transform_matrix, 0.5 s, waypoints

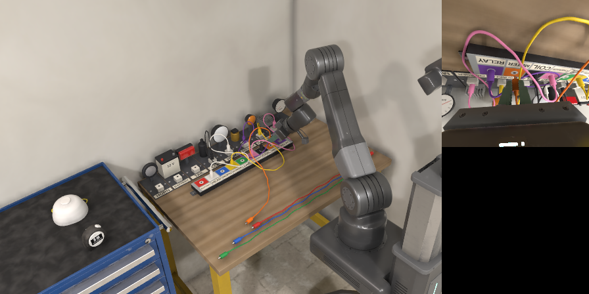R 665 -144 62, 64 23 -74, -34 94 0, 13. Base. Camera -547 873 1205, 68 -42 -59, -58 -81 -9
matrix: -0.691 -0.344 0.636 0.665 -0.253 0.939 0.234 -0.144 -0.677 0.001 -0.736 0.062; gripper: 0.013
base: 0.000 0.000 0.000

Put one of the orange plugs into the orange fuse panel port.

matrix: -0.691 -0.344 0.636 0.665 -0.253 0.939 0.234 -0.144 -0.677 0.001 -0.736 0.040; gripper: 0.000
